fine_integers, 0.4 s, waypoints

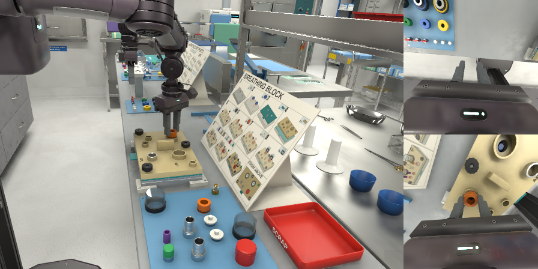R 471 47 937, 0 0 -100, -81 -59 0, 31. L 368 389 1021, 0 0 -100, 0 -100 0, 27. Base. Camera 297 -837 1321, 27 87 -40, 96 -28 6
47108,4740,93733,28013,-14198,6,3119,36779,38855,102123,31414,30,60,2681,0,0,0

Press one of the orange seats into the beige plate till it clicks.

47011,4740,92235,28033,-14168,9,0,36769,38881,102105,31369,156,104,2681,-28,33,3
